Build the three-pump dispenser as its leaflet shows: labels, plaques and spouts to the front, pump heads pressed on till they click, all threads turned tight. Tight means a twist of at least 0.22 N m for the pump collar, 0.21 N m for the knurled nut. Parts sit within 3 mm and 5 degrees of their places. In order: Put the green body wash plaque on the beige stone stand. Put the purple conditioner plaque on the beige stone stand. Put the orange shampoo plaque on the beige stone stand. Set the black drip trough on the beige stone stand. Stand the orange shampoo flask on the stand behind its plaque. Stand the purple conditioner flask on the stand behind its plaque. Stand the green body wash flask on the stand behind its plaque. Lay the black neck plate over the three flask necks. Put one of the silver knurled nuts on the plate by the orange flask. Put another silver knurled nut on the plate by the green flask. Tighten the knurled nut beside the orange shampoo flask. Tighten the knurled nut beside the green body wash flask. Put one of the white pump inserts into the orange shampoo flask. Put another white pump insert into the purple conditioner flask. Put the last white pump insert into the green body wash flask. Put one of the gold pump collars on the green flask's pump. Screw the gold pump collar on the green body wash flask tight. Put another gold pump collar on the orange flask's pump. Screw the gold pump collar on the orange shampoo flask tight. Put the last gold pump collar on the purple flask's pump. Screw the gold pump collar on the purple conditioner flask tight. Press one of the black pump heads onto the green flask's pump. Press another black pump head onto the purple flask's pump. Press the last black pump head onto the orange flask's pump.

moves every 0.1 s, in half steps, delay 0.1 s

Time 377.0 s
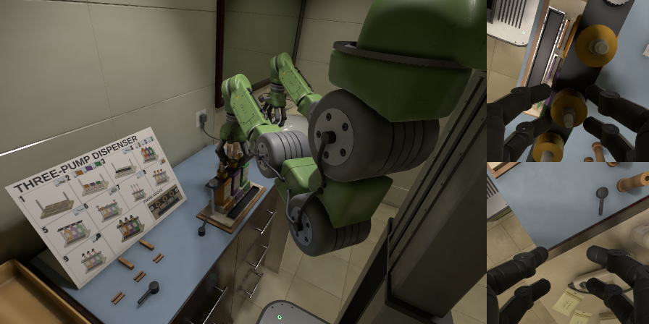C531 R540603507499600500444500583036t519474647i518526646m482527646r482474647e574565441 L500612436501600499400501505032t518524647i518476646m482476647r482524646e527562365

L501500499500390500500e499502501
L503498497500390500500e500502503
L502498496500392500500e500502500
L500498497500390500500e499500501
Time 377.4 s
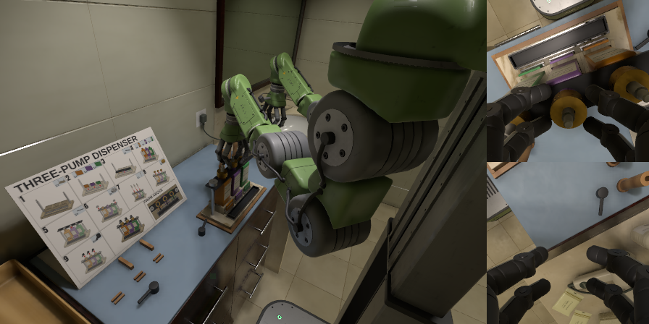C531 R540603507499600500444500583036t519474647i518526646m482527646r482474647e574565441 L500612436501600500428501430032t518524647i518476646m482476647r482524646e527562365

L500498497500390500500e499498501
L500498497500390500500e501500501
L502498496500390500500e500500500
L502498496500390500500e501502501
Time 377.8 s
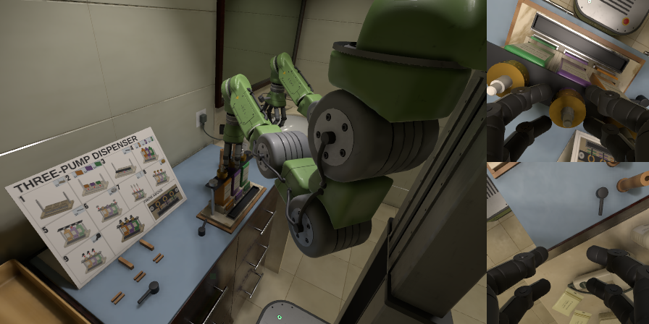C531 R540603507499600500444500583036t519474647i518526646m482527646r482474647e574565441 L500612436501600500503500400032t518524647i518476646m482476647r482524646e527562364

L501498499500390500500e500502503
L501500499500390500500e500502503
L502498496500390500500e501500501
L502498496500390500500e500500500
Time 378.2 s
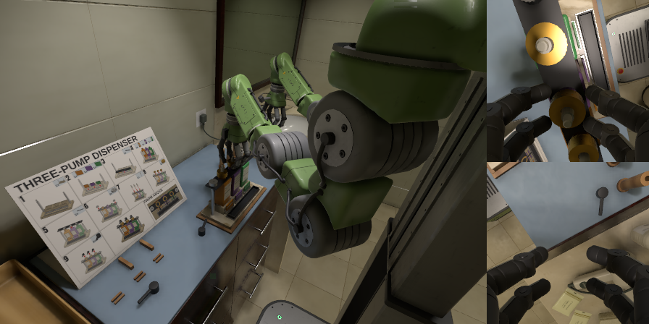C531 R540603507499600500444500583036t519474647i518526646m482527646r482474647e574565441 L500612436500600500575500434032t518524647i518476646m482476647r482524646e527562364

L500498497500390500500e500500503
L500500497500390500500e500500503
L500500497501390501500e501498501
L502498496500390503500e501500501
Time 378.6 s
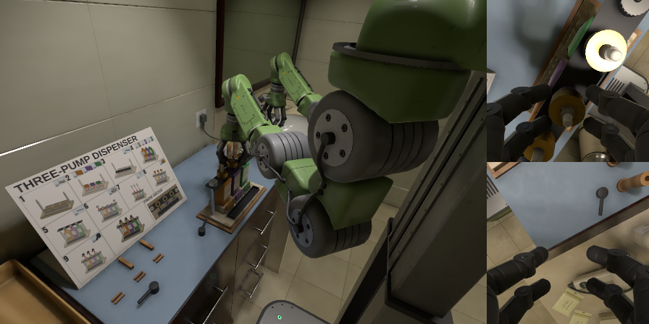C531 R540603507499600500444500583036t519474647i518526646m482527646r482474647e574565441 L500612436500600500599500511032t518524647i518476646m482476647r482524646e527562364

L502498496500390500500
L500498497500398500500e498496504
L500498497500436500500
hold
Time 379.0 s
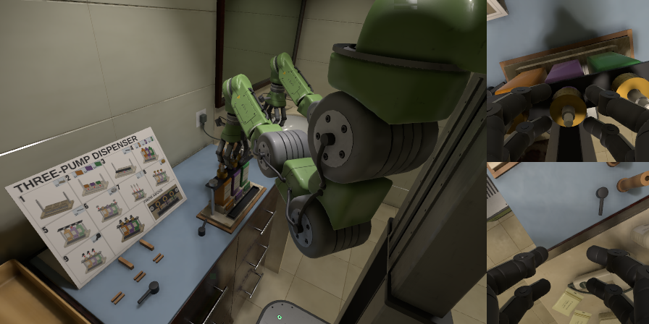C531 R540604507499600500444500583036t519474647i518526646m482527646r482474647e574565441 L500612436499600500565501576032t518524647i518476646m482476647r482524646e527561364

L500498497500496500500
hold
hold
L503498497500504500500t500497500i500502500m500503500r500497500
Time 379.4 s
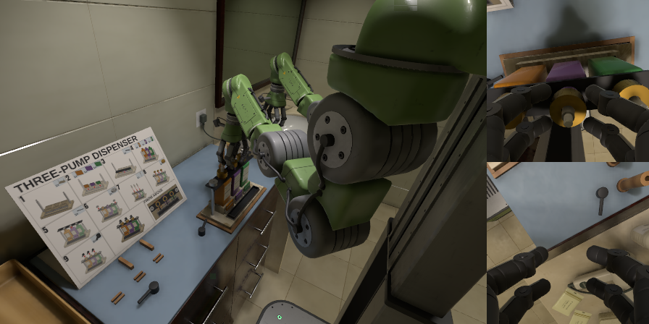C531 R540603507499600500444500583036t519474647i518526646m482527646r482474647e574565441 L500612436500600499561501579032t518524647i518476646m482476647r482524646e527561364

Lt500494500i500508500m500505500r500492500
L500498497500504500500i500510500m500505500r500490500
L500500497500512500500t500494500i500505500m500505500r500495500
L502500496501550501500t500495500m500505500r500496500
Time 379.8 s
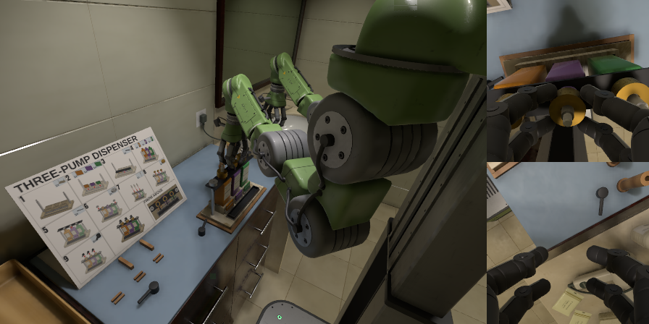C531 R540603507499600500444500583036t519474647i518526646m482527646r482474647e574565441 L500612436500600499564501577020t518519647i518483647m482480647r482517647e527561365

L502498496501588501500t500499500i500502500m500501500r500499500
L502498496500606500500t500488494i500521491m500518492r500481492
L502500496499610499500t500476487i500538478m500534480r500464479
L502500496500610500500t500472484i500542472m500538476r500460474
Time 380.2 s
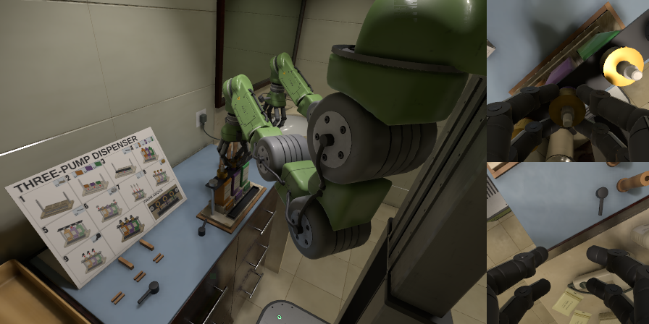C531 R540603507499600500444500583036t519474647i518526646m482527646r482474647e574565441 L500612436499600500597501523013t519514646i518484646m482487645r482512645e527564364

L503496497501610499500t499476487i500539476m500532481r500466478
L503496497501610499500t498479488i500536478m500530482r500467479
L503496497500610500500t498482490i500534480m500528484r500469481
L503496497500612500500t498483491i500532482m500526486r500471483
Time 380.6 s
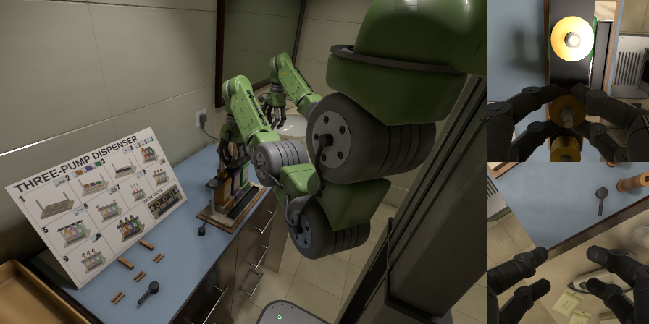C531 R540603507499600500444500583036t519474647i518526646m482527646r482474647e574565441 L500612436499600500588501453009t520511644i518486646m482488644r482511645e527567365

L503496497500610497500t498484492i500531483m500525487r500472484
L503496497500610497500t498485492m500524487
L503496497500610500500i501530484m501524488r501473485e498502504
L504496496500610500500i501529484m501523488r501474485
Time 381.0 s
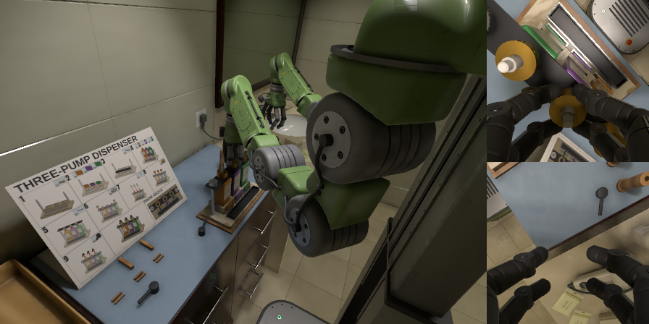C531 R540603507499600500444500583036t519474647i518526646m482527646r482474647e574565441 L499613436500600501515501401009t520511645i518486646m482488644r482512645e526571366

L504496496499610499500t498485493i501529485m501523489r501474486e497496506
L504496496499612499500e497492506
L504496496500610500500
L504496496500610500500t498486493i501528485m501521489r501475486e497500506
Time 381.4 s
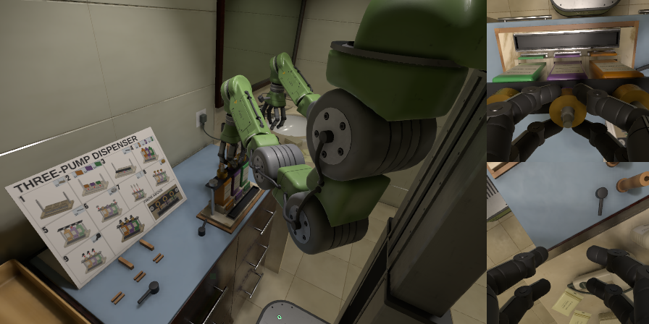C531 R540603507499600500444500583036t519474647i518526646m482527646r482474647e574564441 L500613436500600500438500422009t520512645i518486646m482489644r482512645e526571366

L503496494500610500500i501527486m501520490r501475487e498492504
L503496494499610499500t498487494i501526487m501519491r501476488
L503496494500612500500i501526487m501518491r501477488
L503496494500612500500i501525487m501518491r501477488
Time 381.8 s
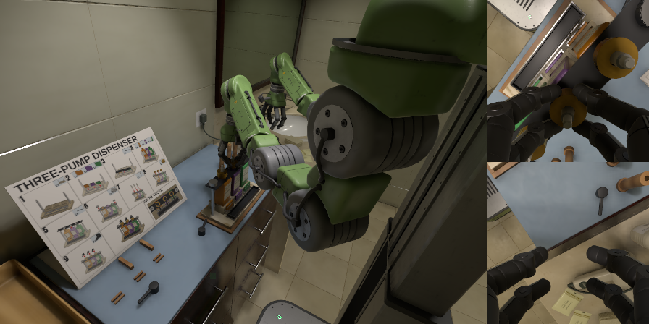C531 R540603507499600500444500583036t519474647i518526646m482527646r482474647e574564441 L500613436501600500400501493010t520512645i518486646m482489645r482512645e526571366

L503496494500610500500t498488494i501525488m501517492r501478488
L502496496500610500500i502524488m502516492r502478488
L502496496500610500500i502524488m502516493r502478489
L502496496500610500500i502524488m502516493r502477489
